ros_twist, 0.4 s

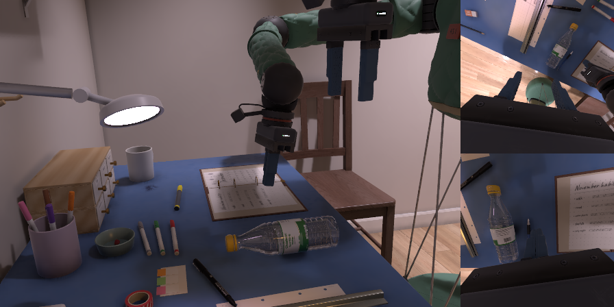R 758 207 109, 18 9 -98, 13 -99 -7, 0. L 681 417 325, 0 0 -100, 24 -97 0, 61. Camera 950 974 409, -14 -95 -29, -99 15 -4

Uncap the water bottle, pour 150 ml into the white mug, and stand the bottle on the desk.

right_twist: {linear: {x: 0.021, y: 0.082, z: 0.028}, angular: {x: -0.07, y: 0.39, z: -0.08}}
right_gripper: {position: 0.080}
left_twist: {linear: {x: 0.000, y: 0.000, z: 0.001}, angular: {x: 0.00, y: 0.00, z: 0.00}}
left_gripper: {position: 0.061}
